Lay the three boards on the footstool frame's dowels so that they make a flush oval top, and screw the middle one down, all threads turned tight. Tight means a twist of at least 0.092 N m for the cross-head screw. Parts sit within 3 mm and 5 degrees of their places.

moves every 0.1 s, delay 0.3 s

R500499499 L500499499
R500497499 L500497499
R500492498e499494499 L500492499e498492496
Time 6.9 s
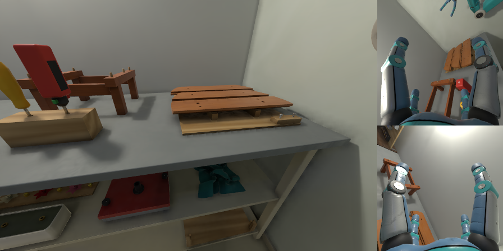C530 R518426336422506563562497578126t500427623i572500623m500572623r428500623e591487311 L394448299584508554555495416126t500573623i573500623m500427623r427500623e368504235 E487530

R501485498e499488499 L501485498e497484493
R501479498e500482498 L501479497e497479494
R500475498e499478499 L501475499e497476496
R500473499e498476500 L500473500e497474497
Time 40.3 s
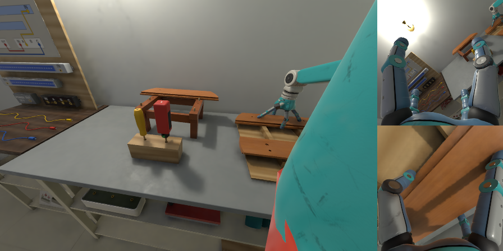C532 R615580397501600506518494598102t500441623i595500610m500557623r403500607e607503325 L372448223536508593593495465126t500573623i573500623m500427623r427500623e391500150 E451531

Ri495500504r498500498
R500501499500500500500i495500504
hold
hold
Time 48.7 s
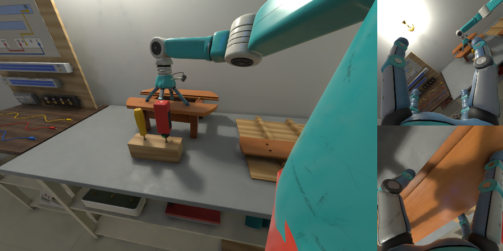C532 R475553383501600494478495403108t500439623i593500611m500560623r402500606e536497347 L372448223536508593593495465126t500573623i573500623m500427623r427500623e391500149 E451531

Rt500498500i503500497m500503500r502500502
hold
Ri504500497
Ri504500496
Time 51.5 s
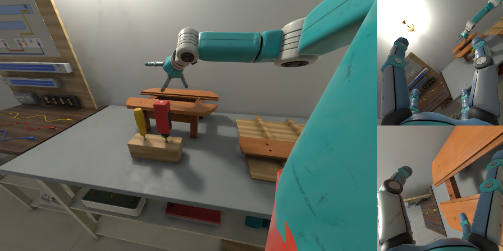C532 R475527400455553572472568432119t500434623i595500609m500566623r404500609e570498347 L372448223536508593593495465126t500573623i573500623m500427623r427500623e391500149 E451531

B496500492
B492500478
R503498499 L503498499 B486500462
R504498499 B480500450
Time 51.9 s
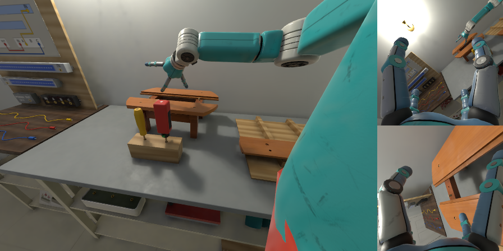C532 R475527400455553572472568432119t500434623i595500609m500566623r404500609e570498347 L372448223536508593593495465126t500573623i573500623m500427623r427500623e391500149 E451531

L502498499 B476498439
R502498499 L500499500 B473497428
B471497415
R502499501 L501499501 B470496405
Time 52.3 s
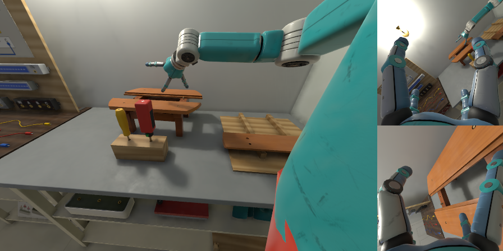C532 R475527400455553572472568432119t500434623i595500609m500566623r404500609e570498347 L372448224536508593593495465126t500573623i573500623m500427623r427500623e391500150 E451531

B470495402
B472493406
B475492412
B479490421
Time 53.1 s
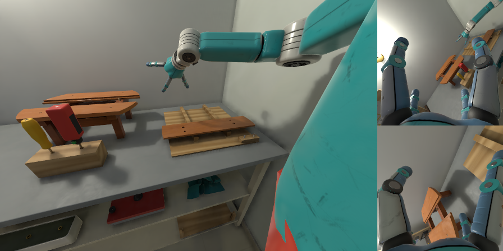C532 R476527401455553572472568432119t500434623i595500609m500566623r404500609e571498347 L372448224536508593593495465126t500573623i573500623m500427623r427500623e391500150 E451531

R498499500
R499498498 L501499496
hold
hold
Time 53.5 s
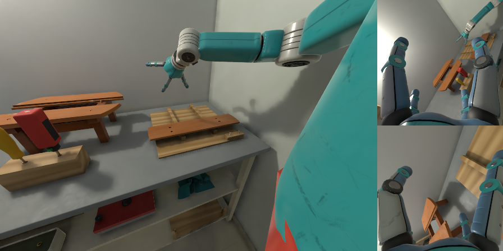C532 R475527400455553572472568432119t500434623i595500609m500566623r404500609e571498347 L372448224536508593593494465126t500573623i573500623m500427623r427500623e391500149 E451531

hold
hold
L501498499
hold
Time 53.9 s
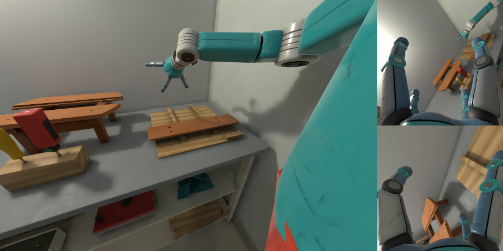C532 R475527400455553572472568432119t500434623i595500609m500566623r404500609e570498347 L372448223536508593593495465126t500573623i573500623m500427623r427500623e391500149 E451531

R502500501499500499500t500505500i501500499m500495500 B500500500
R506505505496498494500
R511511510493497488500t500505500m500495500
R518515509490496484500t500503500
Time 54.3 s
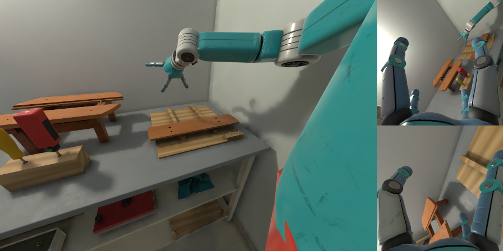C532 R475527400455553572472568432119t500434623i595500609m500566623r404500609e570498347 L372448223536508593593495465126t500573623i573500623m500427623r427500623e391500149 E451531

R524518506487494482500t500502501i501500499m500494501r501500501
R526521503485493482500t500510501i499500501m500482501r504500503
R527524499484492483500t500501500i502500498m500496500r501500500
R529524493483492484500t500508500i500500499m500489500r503500502
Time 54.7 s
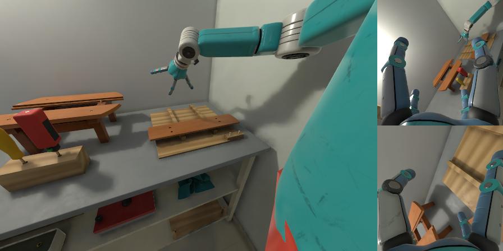C532 R481534404464569562488563423107t500440623i595500610m500560623r404500609e569493349 L372448223536508593593495465126t500573623i573500623m500427623r427500623e391500150 E451531

R531524488482492484500t500495499i503500497m500510499r497500498
R532525485482492485500r498500499
R532525482482492487500i503500497r498500498
R530523481483492489500i503500497
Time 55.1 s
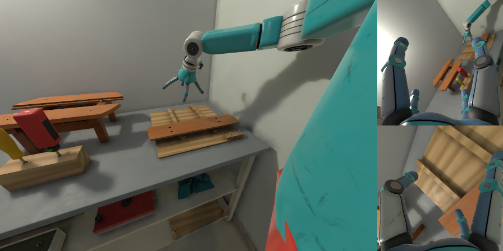C532 R495547401481592535515538409091t500446624i593500612m500550624r406500610e570489350 L372448223536508593593495465126t500573623i573500623m500427623r427500623e391500149 E451531

R527520482485493491500i503500497
R522516484487495494500 L501499499
R517512487490497495500r498500498
R509506493495498497500r498500498
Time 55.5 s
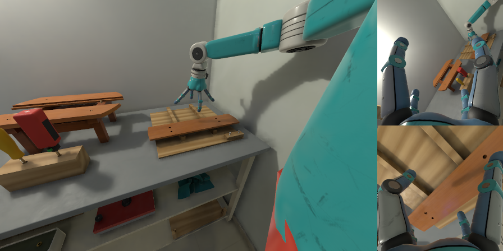C532 R507557394494599512529513405105t500440623i593500612m500559623r406500611e571489349 L372448223536508593593495465126t500573623i573500623m500427623r427500623e391500149 E451531

Rr498500498
Rr498500498
Rr496500496
R499500499
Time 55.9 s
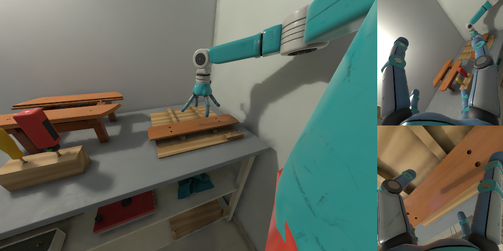C532 R514562389500600500534500406106t500440623i593500612m500560623r408500612e572491349 L372448223536508593593495465126t500573623i573500623m500427623r427500623e391500149 E451531

R495505495
R491511491
R489515489
R490516489500501500500
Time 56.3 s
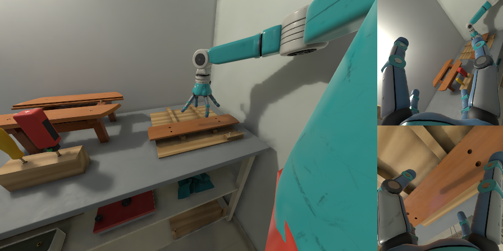C532 R512563389500600500534500406106t500440623i593500612m500560623r408500612e571492349 L372448223536508593593495465126t500573623i573500623m500427623r427500623e391500149 E451531

R491517490
R494518494
R497517496
R500514499
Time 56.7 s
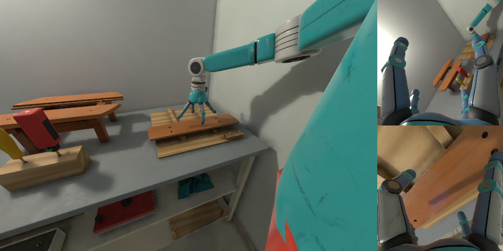C532 R508570384500600500533500406106t500440623i593500612m500560623r408500612e568497348 L372448223536508593593495465126t500573623i573500623m500427623r427500623e391500149 E451531

R501511500
R501507499
R500503499
hold
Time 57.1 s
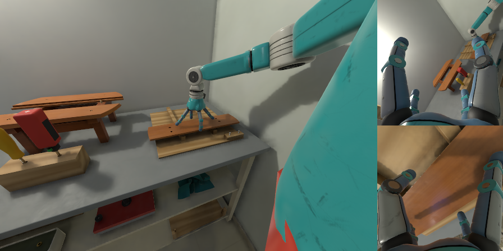C532 R507577384500600500533500406106t500440623i593500612m500560623r408500612e566500347 L372448223536508593593495465126t500573623i573500623m500427623r427500623e391500149 E451531

hold
Rt500501500m500499500
Rt500509500m500491500
Rt500512500m500488500
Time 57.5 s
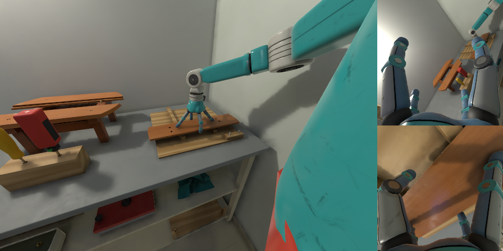C532 R507579383500600500533500406106t500440623i593500612m500560623r408500612e565501347 L372448223536508593593495465126t500573623i573500623m500427623r427500623e391500149 E451531

Rm500488500
Rt500499500m500498500
Rt500507501i502500498m500482500r497500498
Rt500519499i499500500m500467496r499500500
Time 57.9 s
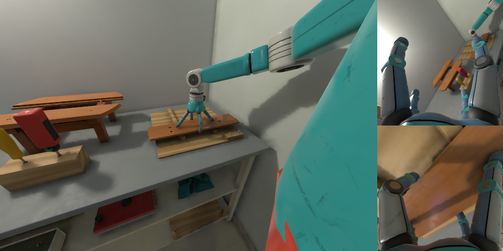C532 R507578383500600500533500406095t500447623i593500612m500555623r408500612e565501347 L372448223536508593593495465126t500573623i573500623m500427623r427500623e391500149 E451531

Rt500527497i497500503m500458492r503500502
Ri496500503r506500504
Rt500529495i496500503m500458490r506500504
Ri495500503r503500502
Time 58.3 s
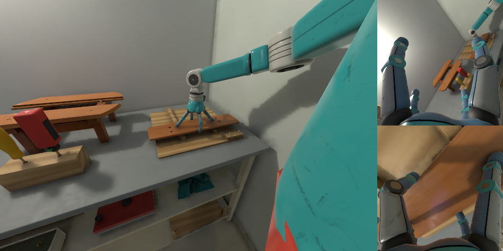C532 R507578383500600500533500406093t500446623i590500614m500553623r408500612e565501347 L372448223536508593593495465126t500573623i573500623m500427623r427500623e391500149 E451531

Ri495500504r503500502
hold
hold
Ri502500498r498500498
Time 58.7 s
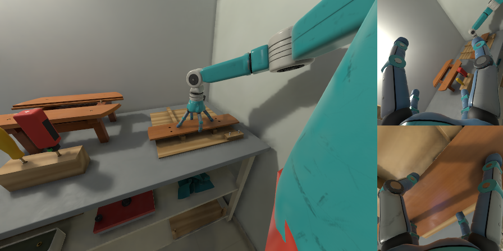C532 R507578384500600500533500406093t500447623i589500614m500553623r413500616e565501347 L372448223536508593593495465126t500573623i573500623m500427623r427500623e391500149 E451531

Ri504500496r496500497
Ri505500496r495500496
Ri505500496r495500496
Ri501500499r495500496
